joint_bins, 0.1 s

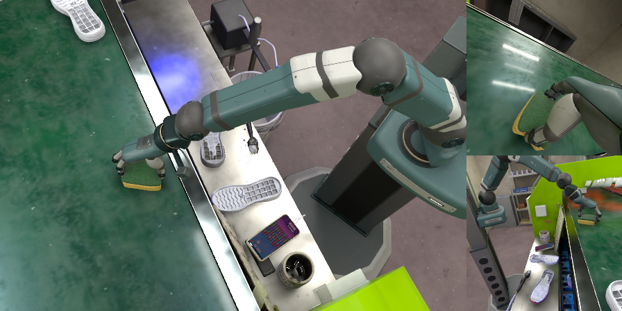R joints 46 42 82 17 14, 552 -483 325, 13 8 -99, 54 -84 0, 69, tips 16 3 124, 21 86 126, 5 87 125. Torso joints 741. Camera 811 -144 1356, -38 -18 -91, -61 79 10

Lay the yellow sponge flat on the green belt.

122 125 134 125 127 142 128 128 128 128 128 128 128 128 128 128
